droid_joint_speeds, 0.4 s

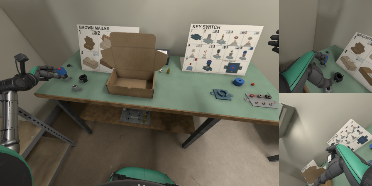R joints 5 39 36 117 -83 59 -126, 476 -334 1172, 33 94 -3, 94 -33 -3, 96, tips 15 -12 123, 21 106 124, 4 106 125, -13 107 122, -28 104 102. L joints 3 26 35 106 35 -54 52, 517 525 940, 70 -34 -63, -48 -87 -7, 63, tips 15 -8 124, 24 -86 126, 6 -86 125, -10 -40 66, -22 -39 60. Torso joints 260. Base. Head 9 43. Camera 127 12 1310, 64 11 -76, 15 -99 -2

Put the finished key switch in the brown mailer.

[0.00, 0.00, 0.00, 0.00, 0.00, 0.00, 0.00, 0.00, 0.000, 0.000, 0.000, 0.000, 0.000, 0.000, 0.000, 0.000, 0.000, 0.000, 0.000, 0.000, 0.000, 0.000, 0.000, 0.29, -0.18, 0.08, -0.60, -0.46, 0.42, 0.25, 0.33, 0.000, 0.000, 0.000, 0.000, 0.000, 0.000, 0.000, 0.000, 0.000, 0.000, 0.000, 0.000, 0.000, 0.000, 0.000, 0.000, 0.000, 0.000, 0.000, 0.00, 0.00]
